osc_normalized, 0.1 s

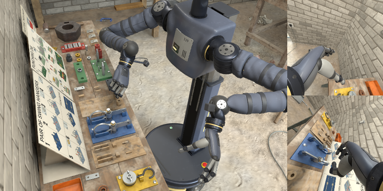R 463 -34 160, 51 -17 -84, 38 92 5, 16, tips 17 25 106, 17 69 107, 6 44 74, -10 40 66, -21 39 60. L 448 483 247, 78 -13 -61, -4 -99 15, 96, tips 15 12 123, 21 -106 124, 4 -106 125, -13 -107 122, -28 -104 102. Base. Camera 864 797 1025, -41 -60 -69, -84 54 3

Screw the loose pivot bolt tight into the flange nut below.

[-0.018, -0.028, 0.018, -0.043, -0.040, 0.065, 0.66, 0.000, 0.000, 0.000, 0.000, 0.000, 0.000, 0.000, 0.000, 0.000, 0.000, 0.000, 0.000, 0.000, 0.000, 0.000, 0.000, 0.000, 0.000, 0.000, 0.000, 0.000, -1.00, 0.000, 0.000, 0.000, 0.000, 0.000, 0.000, 0.000, 0.000, 0.000, 0.000, 0.000, 0.000, 0.000, 0.000, 0.000, 0.000, 0.000, 0.000]
